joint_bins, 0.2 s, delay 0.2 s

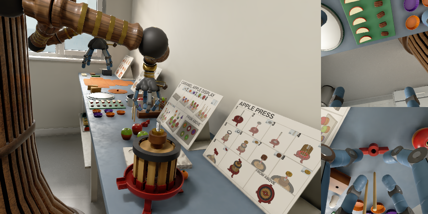R joints -4 78 -99 86 79 -80 -95, 540 243 110, 0 0 -100, -99 -12 0, 55, tips 0 -41 179, 34 0 179, 0 34 179, -34 0 179. L joints -48 -66 102 139 83 -115 138, 216 601 286, 0 0 -100, 71 -71 0, 195, tips 0 110 179, 110 0 179, 0 -110 179, -110 0 179. Torso joints 452. Base. Camera 451 -978 479, 13 95 -28, 99 -11 9

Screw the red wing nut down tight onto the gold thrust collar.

127 125 127 125 126 130 127 59 128 132 128 130 128 129 128 130 129 126 128 129 128 128 128 128 128 128 128 255 128 128 128 128 128 128 128 128 128 128 128 128 128 128 128 128
